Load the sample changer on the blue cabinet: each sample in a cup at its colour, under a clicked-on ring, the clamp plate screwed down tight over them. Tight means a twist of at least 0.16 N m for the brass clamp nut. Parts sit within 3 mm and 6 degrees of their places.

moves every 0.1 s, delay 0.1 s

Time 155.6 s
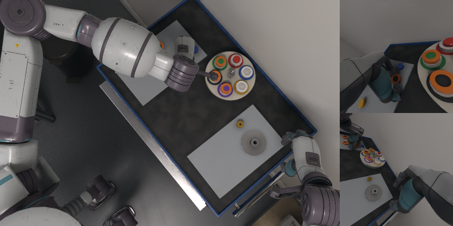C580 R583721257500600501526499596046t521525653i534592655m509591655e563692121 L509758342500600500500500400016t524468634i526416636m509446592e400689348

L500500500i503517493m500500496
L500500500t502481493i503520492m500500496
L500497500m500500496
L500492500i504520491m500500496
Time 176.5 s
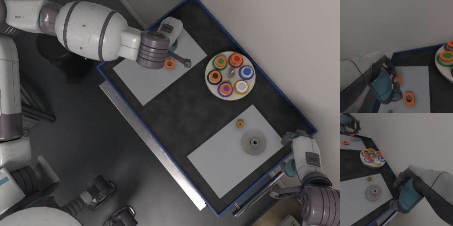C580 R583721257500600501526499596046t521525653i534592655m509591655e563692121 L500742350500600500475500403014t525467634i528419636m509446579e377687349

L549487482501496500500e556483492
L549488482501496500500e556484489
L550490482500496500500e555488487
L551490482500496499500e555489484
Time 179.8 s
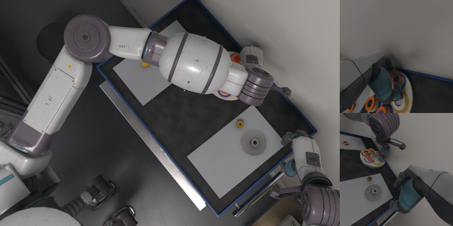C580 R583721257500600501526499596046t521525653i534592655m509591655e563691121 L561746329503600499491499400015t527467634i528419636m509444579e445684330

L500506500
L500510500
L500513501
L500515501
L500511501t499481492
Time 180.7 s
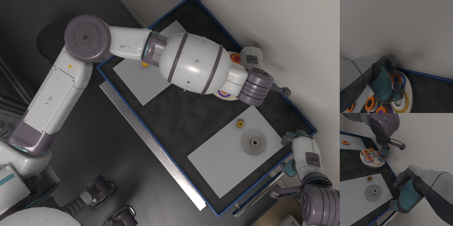C580 R583721257500600501526499596046t521525653i534592655m509591655e563692120 L561746329503600499491499400015t526467633i528418635m509444579e445685330

L500495500
hold
hold
hold
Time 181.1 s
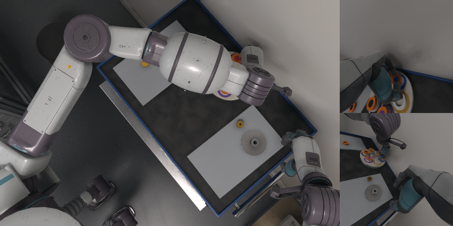C580 R583721257500600501526499596046t521525653i534592655m509591655e563691121 L561745329503600499491499400015t525467634i528419636m509444579e445683330

L500502500t501486495i501516493
L499505500t500495498i500506498
L499505501500501500500t500501500i501500500
L499502501500502500500i501499500
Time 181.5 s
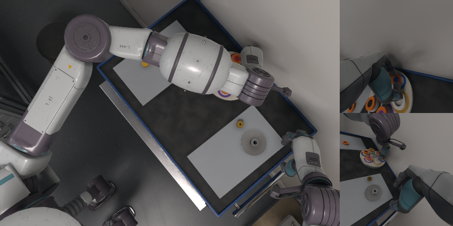C580 R583721257500600501526499596046t521525653i534592655m509591655e563691121 L561746329503600499491500400015t525467634i527419636m509444579e445684330

Lt500501500
L500500500t500501500i500498500
L500498500t500504500i500496500
L500496500t499508501i499492500m500501504
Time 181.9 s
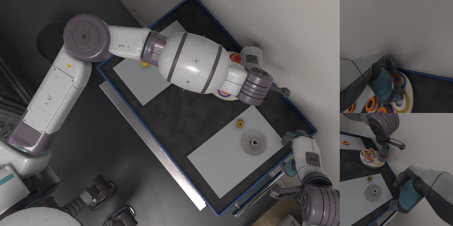C580 R583721257500600501526499596046t521525653i534592655m509591655e563691121 L561746329503600499490500401018t526469634i528417636m509444579e445684330

L500492500t499506499i498494499m500500507
L499486500500501500500t499501499m500500507
L493477500500504500500m500500507
L484472502500507500500i499500500m500501506e478485508
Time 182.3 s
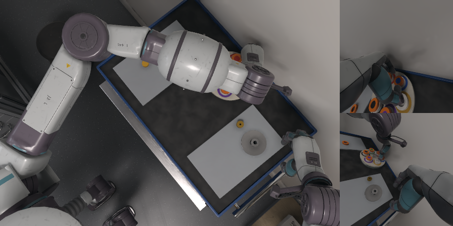C580 R583721257500600501526499596046t521525653i534592655m509591655e563691121 L561742329503600499489500401027t525475633i526410635m509445586e444683330

L467475505500511500500m500501506e460485517
L452484507500515500500e444492525
L444495508500518501500e434502529
L443503508500519501500e432508527
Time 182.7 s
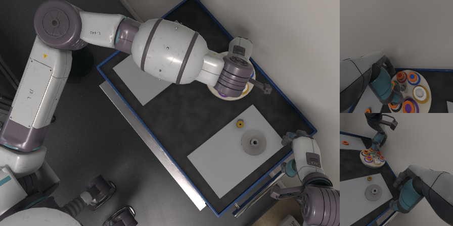C580 R583721257500600501526499596046t521525653i534592655m509591655e563691120 L546733330503600500471501404025t524474633i525410635m509446593e429677336

L446507507499519501500e431510523
L447510507499520501500e432514519
L448511507499520501500e431518516
L448512507499520501500e431520512
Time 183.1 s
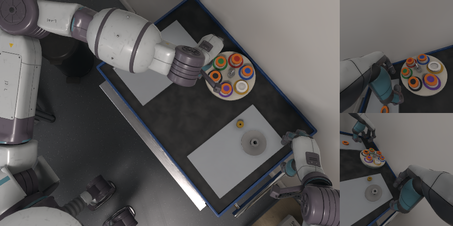C580 R583721257500600501526499596046t521525653i534592655m509591655e563692121 L526735333502600500449501414025t524473633i525410635m509446593e401681346

L448513507500519501500e434520507
L448514507500519501500e433521503
L447513507499520501500
L445514507499520501500
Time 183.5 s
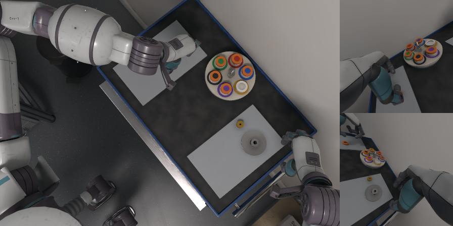C580 R583721257500600501526499596046t521525653i534592655m509591655e563692120 L502741336501600500425501434025t524473633i525410635m509446593e373689349

L446516507499518501500
L449518506499516501500
L458517506499513501500
L468515505499509501500
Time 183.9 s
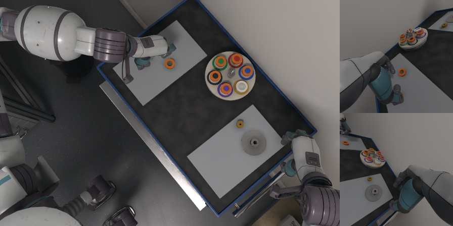C580 R583721257500600501526499596046t521525653i534592655m509591655e563692120 L483746338500600500412500453025t524473633i525410635m509446593e346700346

L481513503499505501500
L490510501
L497507500
L499504500500500500500
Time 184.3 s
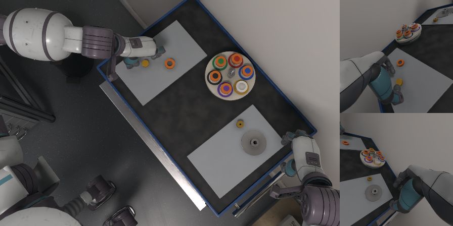C580 R583721257500600501526499596046t521525653i534592655m509591655e563691120 L474752339500600499408500461025t524473633i525410635m509446593e336706343

L500502500
hold
hold
L500504500t500498500i500502500
L500508501t500499500i500501500
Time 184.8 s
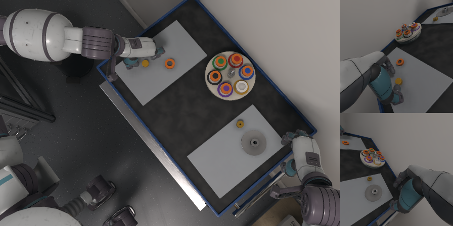C580 R583721257500600501526499596046t521525653i534592655m509591655e563691121 L473752339500600500408500461025t524473633i525410635m509446593e335706343

L500512501t500495499i501505499m500500498
L500512500500501500500t500499500i500501500m499500500
L500509499i500501500m500500501e499498499
L500506500t500495499i501506498m500500498
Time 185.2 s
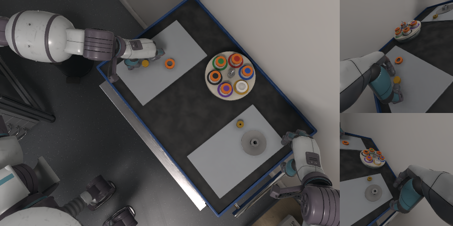C580 R583721257500600501526499596046t521525653i534592655m509591655e563691121 L474757339500600500408500461020t524470633i525414635m508446592e335707343

Lt499500500i500501500m500500501
Lt500499500i500502500m500500501
Li500497501
Li500498501
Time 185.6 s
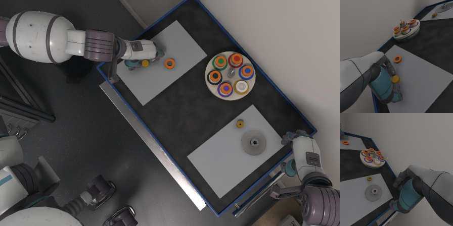C580 R583721257500600501526499596046t521525653i534592655m509591655e563692121 L474758339500600500408500462018t524469633i525416635m508446593e335707342

Lt500499500i500501500
Lt500496500i500506500
Lt500493500i501509500
Lt500490500i501511500
Lt500491500i501505500
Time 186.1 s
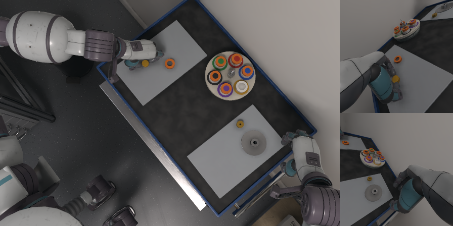C580 R583721257500600501526499596046t521525653i534592655m509591655e563692121 L474758339500600500408500461015t524467633i526418635m508446593e335707342

Lt500502499i500502499m500500499
Lt501497497i502507496m500500496
Lt501491495i502513493
Lt501488495m500500496
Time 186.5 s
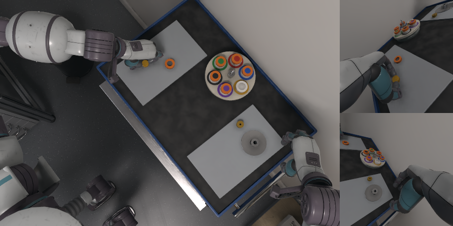C580 R583721257500600501526499596046t521525653i534592655m509591655e563692121 L473758339500600500408500461009t524464633i526422636m508446593e335707342

Lt501485494i502514494m500500496
L500498500m500500496
L500493500t502486495m500500496
L501487499i503515493m500500496
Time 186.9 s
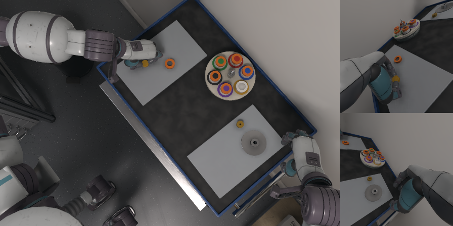C580 R583721257500600501526499596046t521525653i534592655m509591655e563692121 L474758339500600500408500461007t524463632i526424635m509446586e335707342

L507478498500502500500
L515471496500505500500m500500496
L529471492500508500500
L542476488500511500500
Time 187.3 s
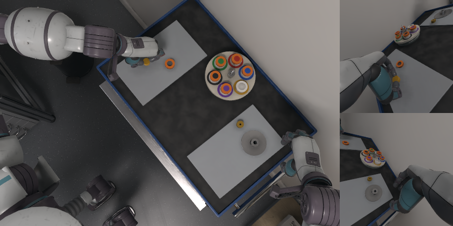C580 R583721257500600501526499596046t521525653i534592655m509591655e563692121 L476750338500600500407500464007t524463633i527424636m509445582e338704343

L550483486500513500500m500499498e550479512
L553488486500514500500
L553492486500515500500
L553495485500515500500
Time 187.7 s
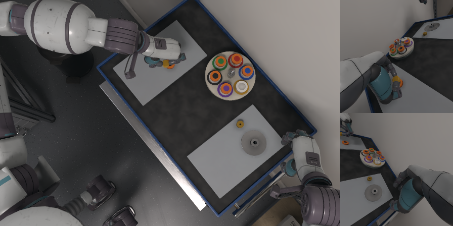C580 R583721257500600501526499596046t521525653i534592655m509591655e563692121 L493742334500600500402500479008t524463633i527424636m509445579e357696348

L552496485500515499500e554490504
L553497485500515499500
L553497486500515499500
L553499485500515499500
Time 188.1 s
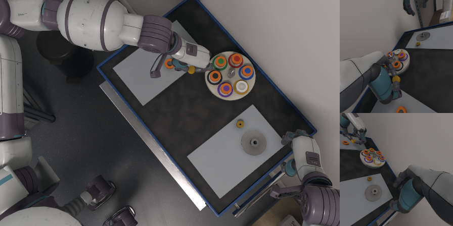C580 R583721257500600501526499596046t521525653i534592655m509591655e563691121 L514740328499600500400499501008t524463633i527424636m509444579e380692350

L553498485500515499500e555500495
L553499485500514499500e556500492
L550500486500512499500e554502490
L545503487500510499500e547507490
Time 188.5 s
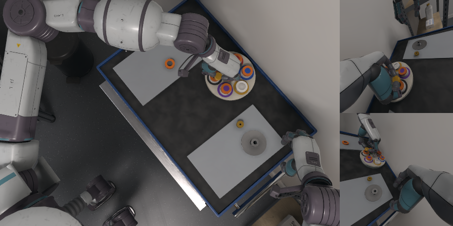C580 R583721257500600501526499596046t521525653i534592655m509591655e563691121 L539739321499600500403499525008t524463633i527424636m509444579e404692348

L538504490500508499500e540506490
L529506492501506499500
L518507495
L509507498500501499500
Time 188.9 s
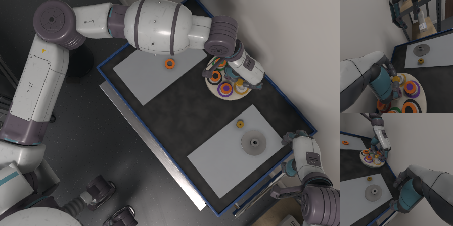C580 R583721257500600501526499596046t521525653i534592655m509591655e563691121 L555740317499600499407500536008t524463633i527424636m509444579e422695344

L503505500
L500504500
hold
L500501500
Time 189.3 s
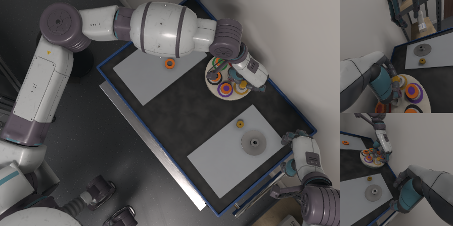C580 R583721257500600501526499596046t521525653i534592655m509591655e563691121 L558743316500600500407500538008t524463633i527424636m509444579e424696344

hold
hold
hold
L500501499496500502500
L500502499493500504500
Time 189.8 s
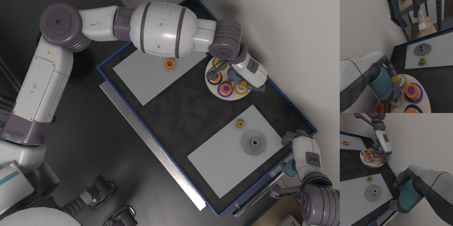C580 R583721257500600501526499596046t521525653i534592655m509591655e563691120 L558743316500600500407500537008t524463633i527424636m509444579e424697344

L501506500493501505500
L501508501494500504500
L500507500
L500503500499500501500
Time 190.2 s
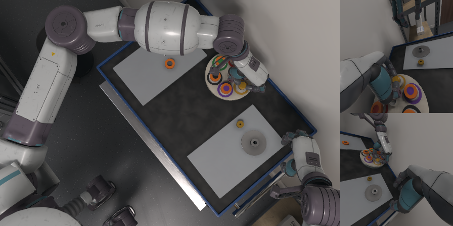C580 R583721257500600501526499596046t521525653i534592655m509591655e563691120 L558745315495600491408499538008t524463633i527424636m509444579e426700343

L500501501
L501501502
L501501501503500499500
L500501500506500497500e496492501
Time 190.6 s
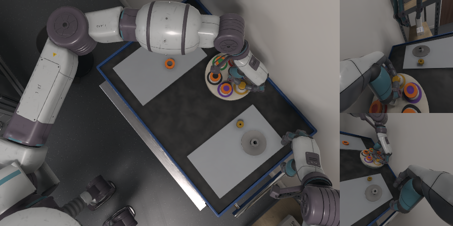C580 R583721257500600501526499596046t521525653i534592655m509591655e563691120 L558746316494599490407498538008t524463633i527424636m509444579e427701343

L499501498508500496500
L498502498509500496500
L499501498507500497500
hold
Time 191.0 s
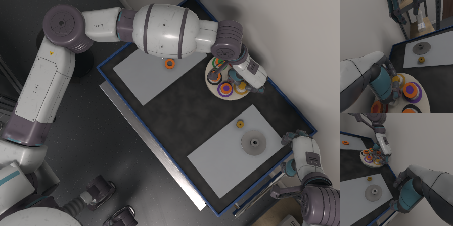C580 R583721257500600501526499596046t521525653i534592655m509591655e563691120 L558747316498600498407498538008t524463633i527425636m509444579e425698344

hold
hold
hold
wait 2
L500501501500501501500t503488495i502513493
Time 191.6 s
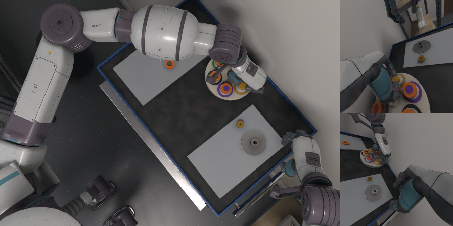C580 R583721257500600501526499596046t521525653i534592655m509591655e563691120 L558747316499600502407499538008t524463633i527425636m509444579e424697344

L500501501500502501500t501495498i501506497
L500501500500502500500t499500500i501500500
L500500500t499501500i500499500
L500498500
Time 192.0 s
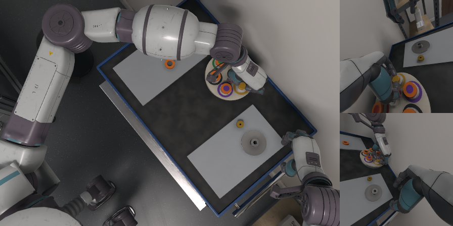C580 R583721257500600501526499596046t521525653i534592655m509591655e563691120 L558747316499600502408498540009t524464633i527424636m509444579e425697343

L500497500t500501499i499499500
L501492500t500503500i500497500
L499487501t500506500i499493500m500501503
L493479503t500509502i499490500m500501507e494488500
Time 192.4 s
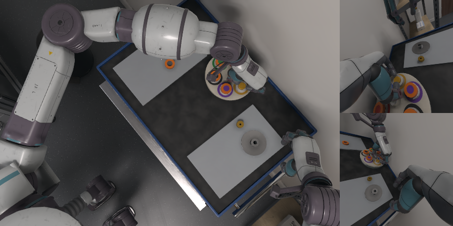C580 R583721257500600501526499596046t521525653i534592655m509591655e563691121 L558745316499600502408498540013t524466633i527421636m509445579e425697343

L484476506t500509501i498489500m500502509
L469481511t500505500m500501509
L456491516499499500500m500500507e457499513
L448502520t500499499e450504514
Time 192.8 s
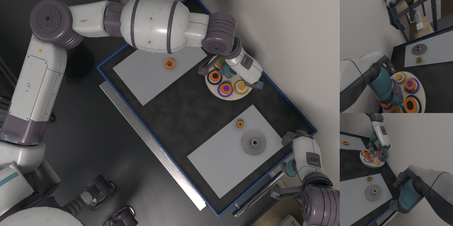C580 R583721257500600501526499596046t521525653i534592655m509591655e563692121 L550737319499600503408498540027t524475634i525410636m509447589e418693345

L447507521t500499500e446509513
L447512520m500499501e446513511
L448512520499500500500e446512508
L448515520e446511505
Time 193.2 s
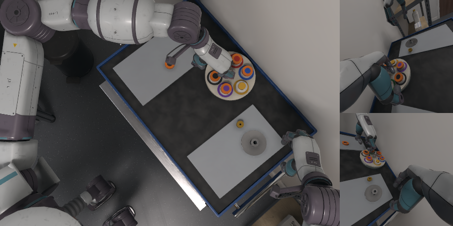C580 R583721257500600501526499596046t521525653i534592655m509591655e563691120 L528740327500600502408499539026t524474633i525409636m509446592e396696350

L448515520499500501500
L451515519499500501500
L454517517
L463516514499499501500
